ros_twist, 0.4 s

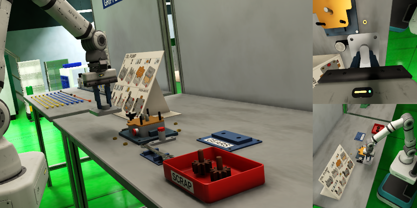R 380 305 109, 0 1 -100, -97 -26 0, 26. Camera 355 -971 301, 16 97 -17, 97 -18 -13

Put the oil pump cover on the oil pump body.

twist: {linear: {x: 0.162, y: -0.153, z: 0.025}, angular: {x: 0.00, y: 0.00, z: 0.00}}
gripper: {position: 0.000}
